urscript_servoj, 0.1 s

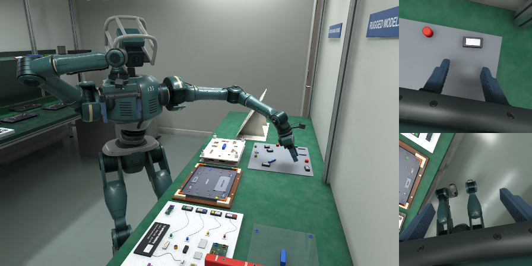R joints 130 37 -100 103 -56 97 -115, 392 -141 344, 0 0 -100, 0 -100 0, 110. L joints 82 76 -97 66 -104 54 40, 491 663 64, 31 32 -89, 68 -73 -3, 53. Torso joints 366. Base. Camera 1384 -361 616, -83 45 -32, 48 88 0
servoj([2.2663, 0.6523, -1.7512, 1.7961, -0.9830, 1.6957, -2.0110]) # right
rq_move(0) # right
servoj([1.4274, 1.3256, -1.6984, 1.1562, -1.8207, 0.9498, 0.7059]) # left
rq_move(133) # left
set_torso([0.366])
set_base([0.000, 0.000, 0.0000])

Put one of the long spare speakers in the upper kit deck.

servoj([2.2665, 0.6526, -1.7509, 1.7961, -0.9820, 1.6962, -2.0109]) # right
servoj([1.3883, 1.1609, -1.6831, 0.8778, -1.7907, 0.9043, 0.7103]) # left
